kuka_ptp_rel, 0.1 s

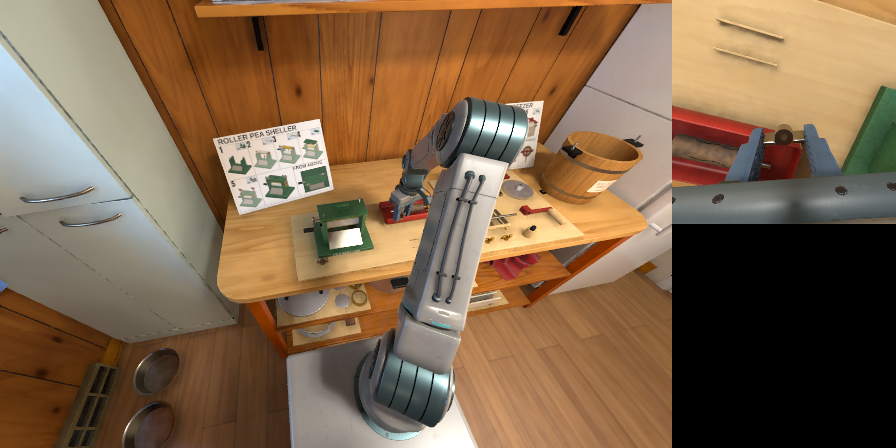R joints 32 38 12 99 -10 44 -36, 548 -214 95, 1 0 -100, -35 94 0, 39. Torso joints 491. Base. Camera 1 134 721, 66 -13 -74, -20 -98 0

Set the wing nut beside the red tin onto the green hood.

PTP_REL {A1 -1.37, A2 -1.71, A3 0.19, A4 -0.06, A5 0.49, A6 1.64, A7 1.78}
GRIP(0.2)
